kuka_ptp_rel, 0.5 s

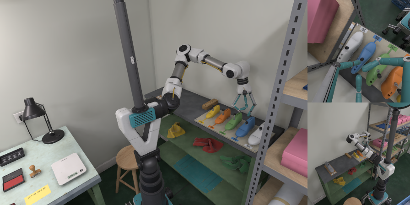R joints 140 40 52 125 62 62 -5, -159 -630 123, -29 -6 -96, 94 20 -29, 9, tips 0 1 200, 13 8 146, -14 8 146. Torso joints 237. Base. Camera -764 304 813, 78 -39 -49, -49 -87 -9

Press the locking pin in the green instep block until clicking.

PTP_REL {A1 -3.36, A2 -3.99, A3 3.36, A4 2.56, A5 -0.72, A6 -0.01, A7 2.84}
GRIP(9.1)
SET_thumb({thumb_x 0.0, thumb_y -1.5, thumb_z -0.1})
